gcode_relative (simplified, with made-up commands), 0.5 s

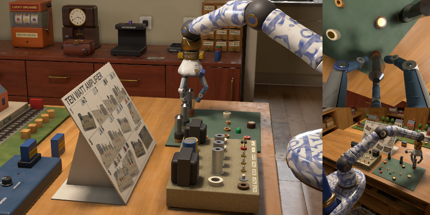R 563 -342 78, 0 0 -100, 100 6 0, 42, tips 0 -29 147, 26 15 146, -24 14 147. Base. Camera 341 1435 594, 17 -94 -30, -98 -18 0

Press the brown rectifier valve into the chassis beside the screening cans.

G91 G1 X0.0 Y0.0 Z0.0 A0.0 B0.0 C0.0 S20.4
M100 (thumb) 0.0 24.9 -11.7
M100 (index) -31.1 -17.3 -17.6
M100 (middle) 30.1 -17.9 -19.4
